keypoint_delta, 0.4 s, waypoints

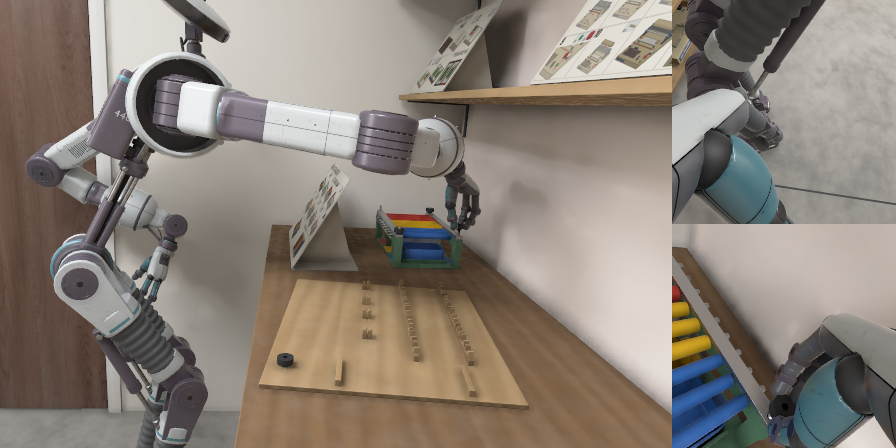R 384 318 1462, 1 100 1, 82 -1 57, 20, tips 21 38 153, 33 78 154, 9 78 154. L -646 661 1653, -62 78 8, -40 -40 83, 119, tips 21 14 152, 30 -130 154, 6 -130 154. Base. Camera 1280, 1 23 97, 100 -6 0

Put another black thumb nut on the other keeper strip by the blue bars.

R500505501512500508488501490t501517495i499492498m500491496 L500500500i500500500m500500500 B500500500
